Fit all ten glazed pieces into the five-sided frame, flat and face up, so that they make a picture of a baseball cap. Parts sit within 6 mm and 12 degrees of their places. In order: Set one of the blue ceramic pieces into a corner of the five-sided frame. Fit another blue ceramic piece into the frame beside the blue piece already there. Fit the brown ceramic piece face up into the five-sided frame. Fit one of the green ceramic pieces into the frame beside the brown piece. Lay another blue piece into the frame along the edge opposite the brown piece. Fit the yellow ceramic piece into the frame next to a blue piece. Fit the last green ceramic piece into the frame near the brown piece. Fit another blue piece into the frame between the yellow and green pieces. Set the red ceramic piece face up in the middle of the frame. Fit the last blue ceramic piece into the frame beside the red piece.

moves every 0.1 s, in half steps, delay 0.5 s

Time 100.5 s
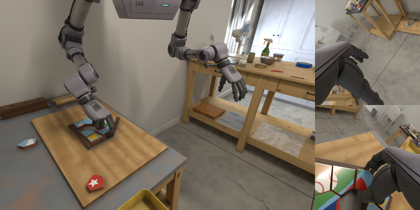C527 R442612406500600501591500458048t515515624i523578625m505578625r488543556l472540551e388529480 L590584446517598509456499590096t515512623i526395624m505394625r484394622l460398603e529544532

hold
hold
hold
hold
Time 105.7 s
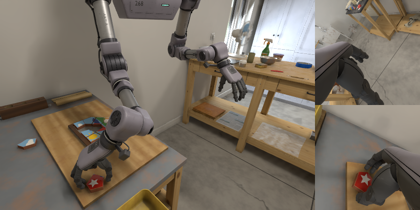C527 R453615342500600500403500475059t515510624i524584625m505584625r489540566l473538559e455547424 L590584446517598509456499590096t515512623i526395624m505394625r484394622l460398603e529544532

Rt500507500i499494500m500494500
Rt500510500i499491500m500491500
Rt500511500i499489500m500490500
Rt500502500i500496500m500496500
Rt501503499i500500499m500500499r500500499
Rt501508499i500499499m500499499r500500497l500500498
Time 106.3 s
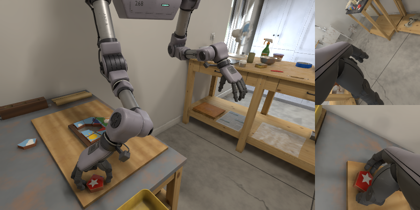C527 R453616342500600500403500475057t515511624i524583625m505583625r489540566l473538559e455547424 L590584446517598509456499590096t515512623i526395624m505394625r484394622l460398603e529544532

Rt501511498i500497499m500497499
R500496500r500500497l500500497
R500486500t501510499i499493500m500493499r500500497
R500476500l500500498
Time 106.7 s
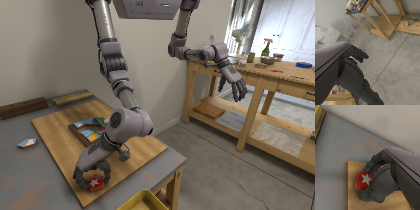C527 R453616342500600500403500475044t514517625i523576626m505575626r489540566l473538559e455547424 L590584446517598509456499590096t515512623i526395624m505394625r484394622l460398603e529544532

R500464503500498500500t500510499r500500497l500500498
R497460510500488500500l500500498
R492466527500468500500t500512498m500495499r500501497l500501498
R485476547500448500500
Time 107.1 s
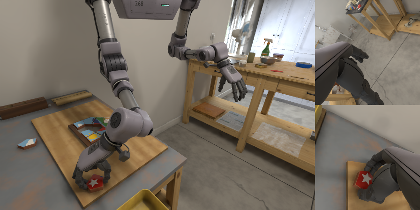C527 R453616342500600500403500475043t515519624i523577625m505577625r489540563l473538557e455547424 L590584446517598509456499590096t515512623i526395624m505394625r484394622l460398603e529544532

R481490559500432500500t501512498i500495499r500501498l500501498
R479498565500422500500
R476500568500420500500r500501499l500501498
R478500569500418500500
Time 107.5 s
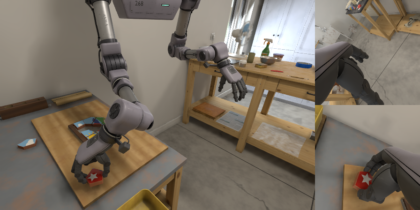C527 R452608343500600500405500468043t514518624i523576626m505575625r489540559l473538554e452549432 L590584446517598509456499590096t515512623i526395624m505394625r484394622l460398603e529544532

R478500569500418500500
R478500569500418500500
R477502567498420499500
R477502567500420497500
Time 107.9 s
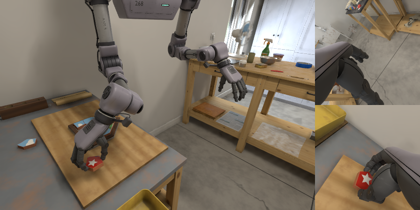C527 R449606355500600500428500431043t514518624i523576626m505576625r488542557l473539552e443552450 L590584446517598510456499590096t515512623i526395624m505394625r484394622l460398603e529544532

R476502571501418498500
R476500571501418498500
R479500568501418498500
R476502568501416498500
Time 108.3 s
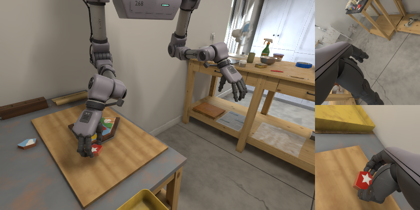C527 R443606372499600500488500401043t514518624i523576625m505576625r488542556l472540551e421546475 L590584446517598510456499590096t515512623i526395624m505394625r484394622l460398603e530544532

R476502568503418500500
R476502568503418500500
R477504567503420500500
R477508564503424500500
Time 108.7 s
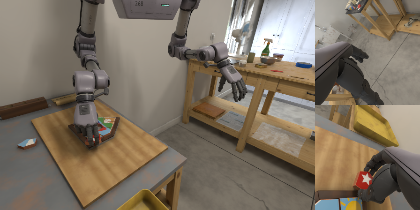C527 R439605386499600499547500412043t514518624i523576625m505576625r488542556l472540551e395534480 L590584446517598510456499590096t515512623i526395624m505394625r484394622l460398603e530544532

R479512555504434498500
R483516543504448498500
R490516522503470500500
R497512507502488501500t502511498m500494498r500501499l500501500
